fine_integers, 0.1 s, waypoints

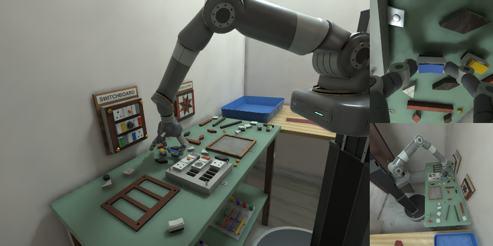R 612 -233 863, -6 -20 -98, 89 -46 4, 39, tips 0 -33 176, 30 118 163, 0 30 178, -30 117 164. Base. Camera 532 602 1291, 2 -94 -33, -100 0 -8
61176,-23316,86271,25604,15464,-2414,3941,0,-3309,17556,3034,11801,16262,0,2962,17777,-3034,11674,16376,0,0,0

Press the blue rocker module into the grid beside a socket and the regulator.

61146,-22428,89337,25603,15466,-2403,2561,0,-2114,17188,3034,10988,16868,0,1078,17190,-3034,10892,16910,2,-1,1
